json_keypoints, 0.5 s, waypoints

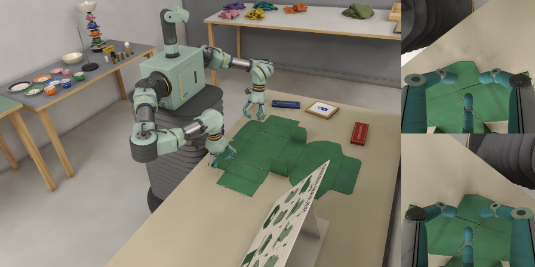R 375 -202 30, 0 17 -99, -1 99 17, 43, tips 0 -29 132, 26 15 132, -26 15 132. L 371 170 31, 0 -18 -98, -1 98 -18, 43, tips 0 30 133, 25 -14 133, -25 -14 133. Base. Camera 904 -1035 878, -49 66 -58, 84 54 -8
{"right": {"points": [376.0, -222.2, 148.5, 375.8, -232.6, 24.8, 375.1, -170.4, 35.7], "thumb": [0.0, -29.4, 132.5], "index": [25.7, 14.8, 132.3], "middle": [-25.7, 14.8, 132.3]}, "left": {"points": [371.1, 191.2, 149.1, 370.8, 200.6, 25.4, 371.5, 139.0, 36.6], "thumb": [0.0, 29.7, 133.0], "index": [25.3, -14.3, 132.8], "middle": [-25.4, -14.3, 132.8]}, "base": [0.0, 0.0, 0.000]}

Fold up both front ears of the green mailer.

{"right": {"points": [371.3, -218.4, 121.0, 371.1, -229.1, -2.7, 370.4, -166.6, 8.2], "thumb": [0.0, -29.3, 132.4], "index": [25.9, 15.0, 132.5], "middle": [-25.9, 15.0, 132.5]}, "left": {"points": [367.6, 186.2, 121.6, 367.3, 195.7, -2.1, 367.9, 133.9, 9.1], "thumb": [0.0, 29.5, 132.9], "index": [25.4, -14.4, 133.0], "middle": [-25.4, -14.5, 133.1]}, "base": [-0.1, -0.3, 0.000]}
